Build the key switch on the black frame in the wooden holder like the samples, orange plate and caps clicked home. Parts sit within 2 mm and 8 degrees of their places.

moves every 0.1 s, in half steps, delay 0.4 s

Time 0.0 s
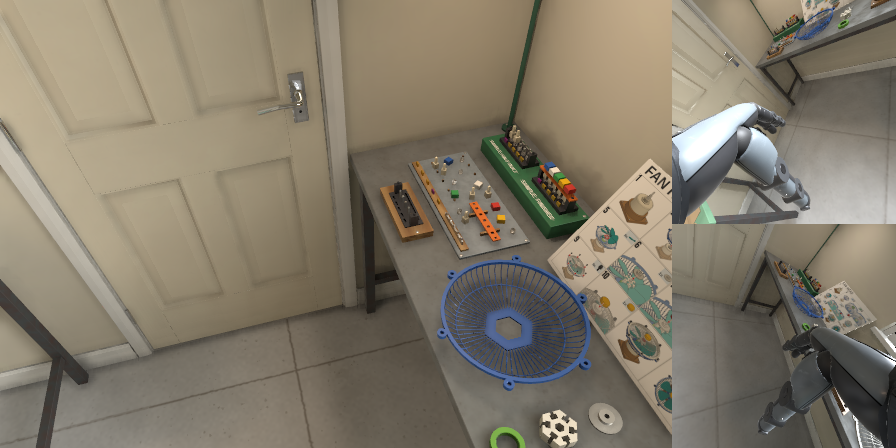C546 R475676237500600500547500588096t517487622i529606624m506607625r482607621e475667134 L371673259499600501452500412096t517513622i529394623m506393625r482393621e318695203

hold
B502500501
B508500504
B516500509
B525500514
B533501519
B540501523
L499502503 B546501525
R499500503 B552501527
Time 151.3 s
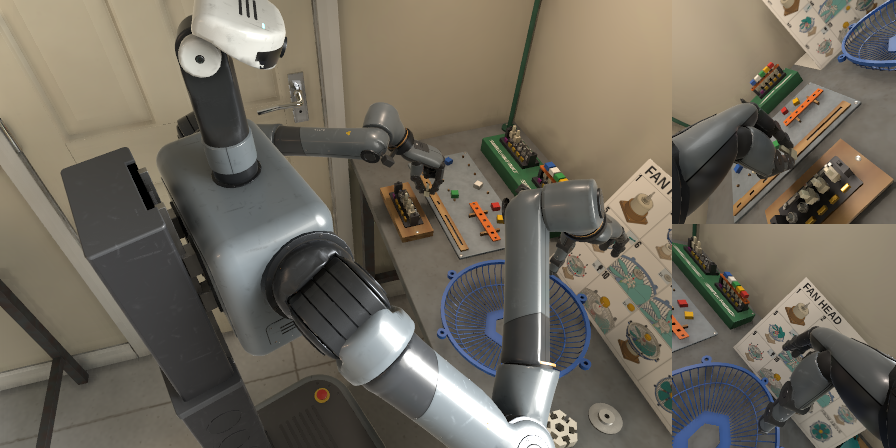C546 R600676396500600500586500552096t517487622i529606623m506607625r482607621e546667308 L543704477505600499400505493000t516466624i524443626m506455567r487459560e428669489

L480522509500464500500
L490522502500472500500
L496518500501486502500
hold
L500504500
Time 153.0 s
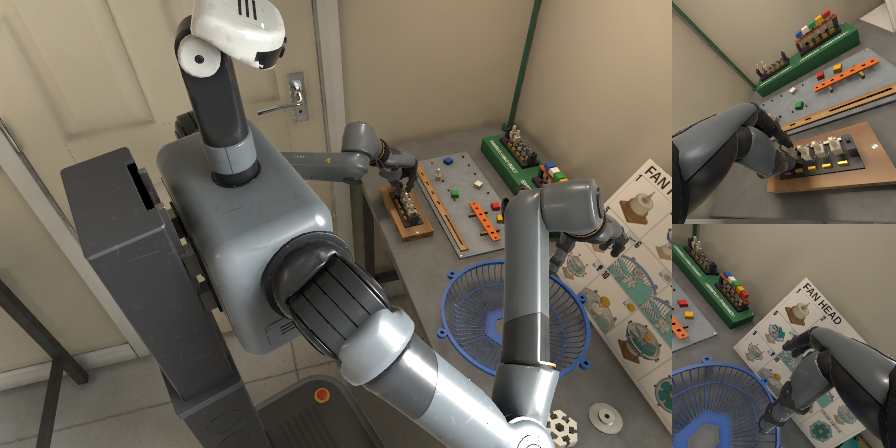C546 R600675396500600500586500552096t517487622i529606623m506607625r482607621e546667308 L530709483505600501417505445001t516466624i524443626m506455567r487458560e418677479

hold
hold
L500500500t503493499i500507498
Lt501497499i500503499
Lt500501500i500499500
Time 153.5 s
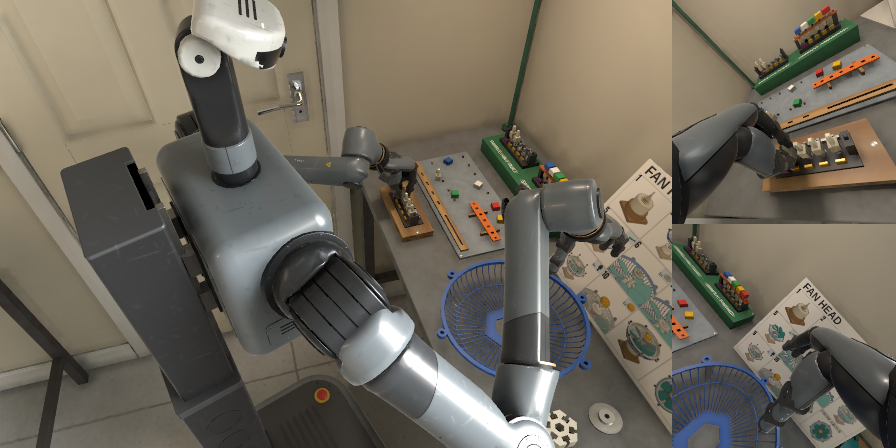C546 R600675396500600500586500552096t517487622i529606623m506607625r482607621e546667308 L530712483505600501417505445001t516466624i524443626m506455567r487458560e417677478

Li500499500
Lt500502500i500498500
Lt500502500i500498500
Lt500505500i501495500m500500501r500500501
Lt500505499i500494499m500501504r500501504
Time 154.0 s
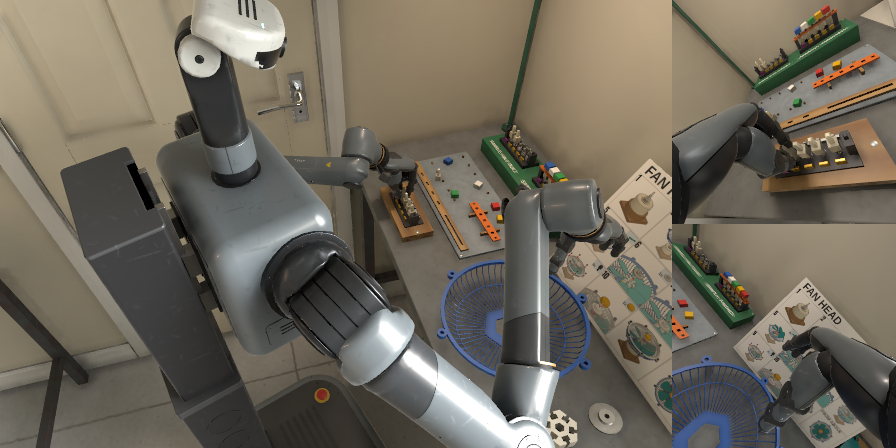C546 R600675396500600500586500552096t517487622i529606623m506607625r482607621e546667308 L530712483506600501417505445003t516468624i525441626m506455567r487458560e417677478

Lt500503499i500496499m500500505r500501505
Lt500500499m500500505r500501505
L500498500m500500504
L500488500
L500472500500498500500r500500501
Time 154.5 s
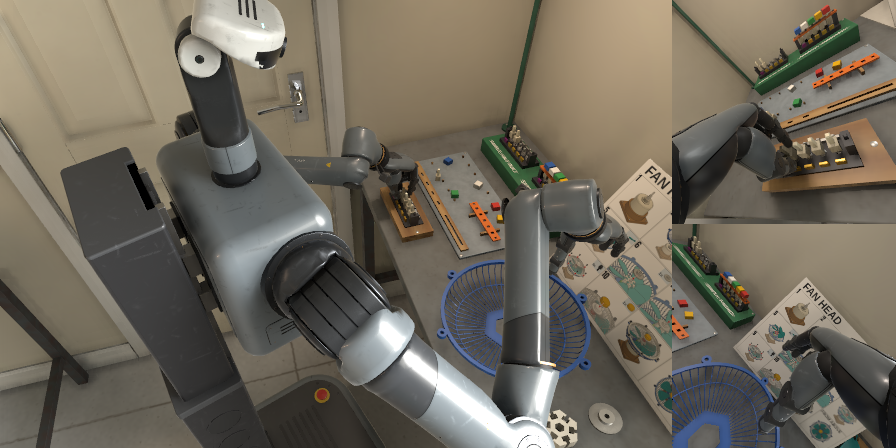C546 R600675396500600500586500552096t517487622i529606623m506607625r482607621e546667308 L530712483506600501417505445009t516472624i525437626m506456568r487458561e417677478

L505448506500484500500m500500501
L513430514501470502500
L527434525501464502500e568506512
L539456535501462502500e579504511
L548480546500462500500e580504506
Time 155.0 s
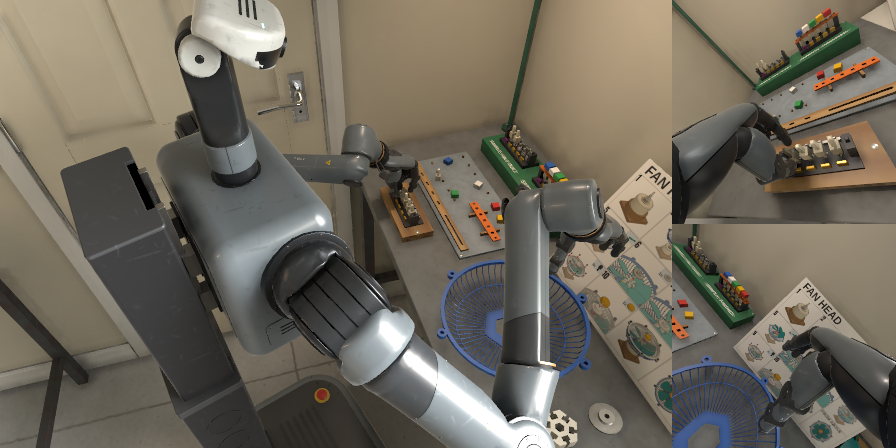C546 R600675396500600500586500552096t517487622i529606623m506607625r482607621e546667308 L530708483505600501418505443010t516472623i525435625m506456574r487459566e419677479

L553498550500462500500
L553514550500462500500
L553528550500462500500
L553538550500462500500
L553544550502462499500
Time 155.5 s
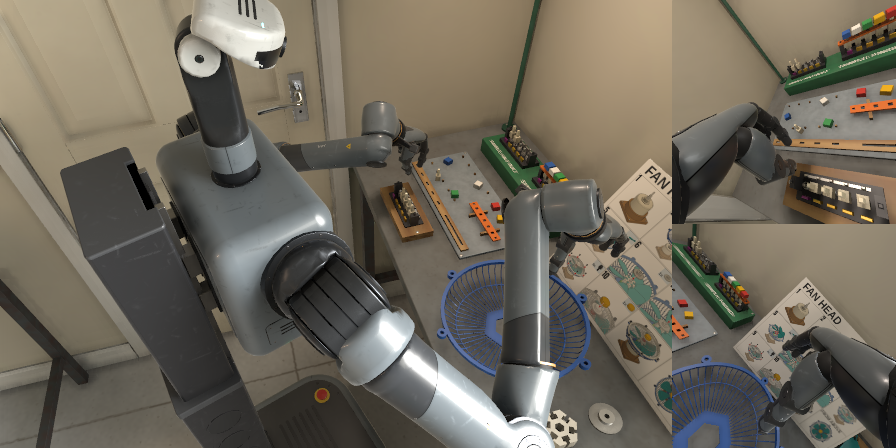C546 R600676396500600500586500552096t517487622i529606623m506607625r482607621e546667308 L538696491505600503439505421010t516472623i525435625m506456575r487459566e435679480

L549550547502462499500
L545552543500462500500
L534546530500464500500
L522540518502464499500e550488483
L509528509502476499500
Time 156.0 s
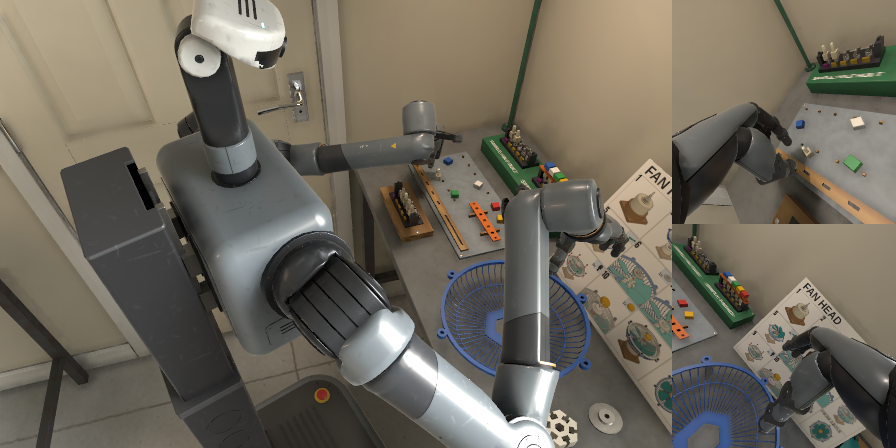C546 R600675396500600500586500552096t517487622i529606623m506607625r482607621e546667308 L552703505503600504471505405010t516472623i525435625m506456575r487459566e455679477

L502516504
hold
hold
hold
hold
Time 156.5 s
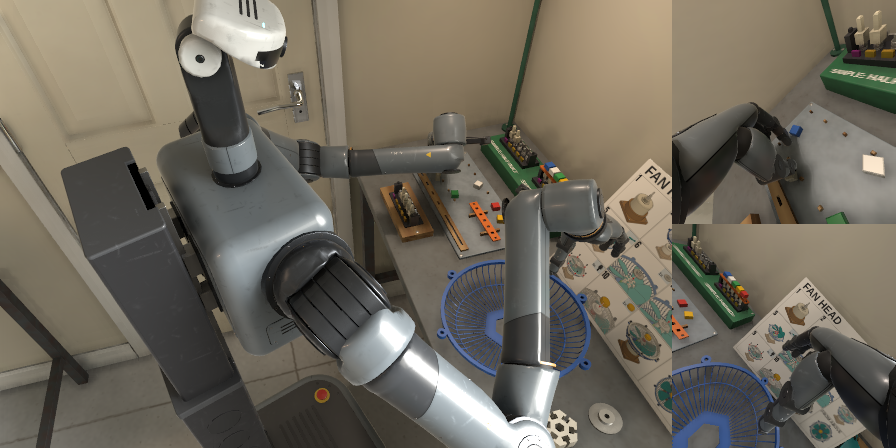C546 R600676396500600500586500552096t517487622i529606623m506607625r482607621e546667308 L560714512502600504502504400010t516472623i525435625m506456575r487459566e470676473

hold
L497488504500516500500
L492474506502532499500
L485466511502536499500
L481464516499536498500
L480464518499538498500
